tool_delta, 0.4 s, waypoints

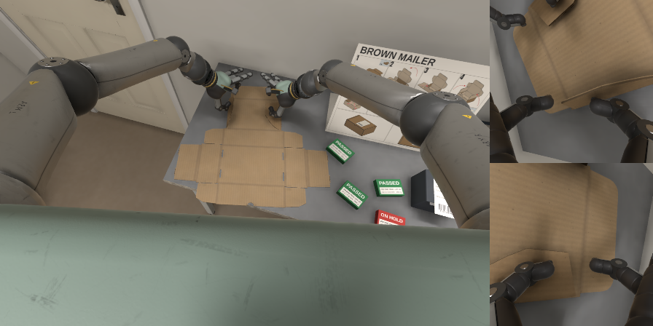R 93 719 587, -49 80 35, -11 -45 88, 39, tips 0 -28 128, 23 101 131, 0 28 130, -23 101 131. L -43 694 586, 46 85 24, -50 47 -72, 39, tips 0 30 129, 23 -101 130, 0 -27 130, -23 -102 129. Base. Head 3 66. Camera 747, 0 91 41, 100 0 0

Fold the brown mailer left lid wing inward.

R499492509498500499508t500492502i500502498m500500500r500502498 L510496533514505463498t500498500i500498499m500500500r500500500 B500500500 E499499
